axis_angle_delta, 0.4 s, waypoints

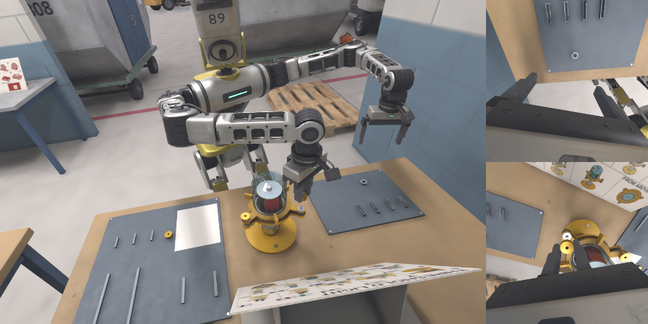R 525 -44 200, 0 0 -100, 20 -98 0, 25. L 466 347 178, 0 0 -100, -62 -79 0, 110. Base. Camera 850 -358 676, -71 33 -63, 49 87 -10

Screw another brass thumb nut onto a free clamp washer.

right position: -0.1 0.0 -1.5; rotation: 0.27 -0.02 -0.96 0.1; gripper: 0.0
left position: 0.0 0.0 0.0
base: 0.0 0.0 0.0
